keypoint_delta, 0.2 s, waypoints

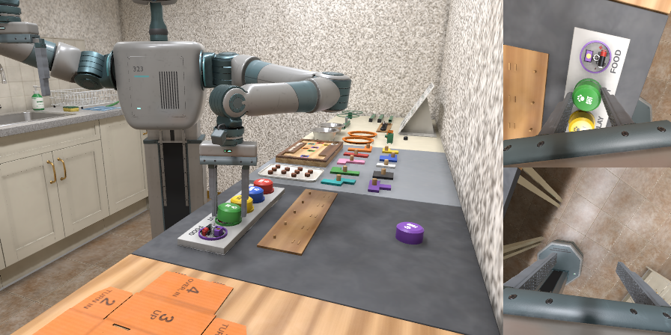R -601 71 977, 0 100 0, -100 0 0, 128. L -54 342 830, -2 100 0, -100 -2 6, 59. Base. Camera 387, 0 27 96, 100 0 0

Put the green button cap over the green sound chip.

R501500499 L498508499514500500491498502 B500500499
